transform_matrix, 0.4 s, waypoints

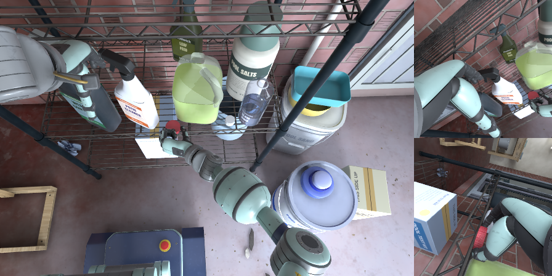R 621 -159 10, 91 7 -40, -7 100 0, 29, tips 15 16 124, 15 76 125, 6 44 74, -10 40 66. L 550 -40 377, 0 0 -100, -100 0 0, 96, tips 15 12 123, 21 -106 124, 4 -106 125, -13 -107 122. Camera 261 -226 793, 38 -6 -92, -6 -100 4
right matrix: -0.398 -0.072 0.914 0.621 -0.027 0.997 0.067 -0.159 -0.917 0.002 -0.399 0.010; gripper: 0.029; thumb: 0.015 0.016 0.124; index: 0.015 0.076 0.125; middle: 0.006 0.044 0.074; ring: -0.010 0.040 0.066
left matrix: 0.001 -1.000 0.001 0.550 -1.000 -0.001 0.000 -0.040 0.000 -0.001 -1.000 0.377; gripper: 0.096; thumb: 0.015 0.012 0.123; index: 0.021 -0.106 0.124; middle: 0.004 -0.106 0.125; ring: -0.013 -0.107 0.122

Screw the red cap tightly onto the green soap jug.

right matrix: -0.398 -0.072 0.914 0.620 -0.027 0.997 0.067 -0.158 -0.917 0.002 -0.399 0.018; gripper: 0.012; thumb: 0.017 0.047 0.117; index: 0.018 0.046 0.117; middle: 0.006 0.044 0.069; ring: -0.010 0.040 0.062
left matrix: 0.001 -1.000 0.000 0.550 -1.000 -0.001 0.000 -0.040 0.000 0.000 -1.000 0.377
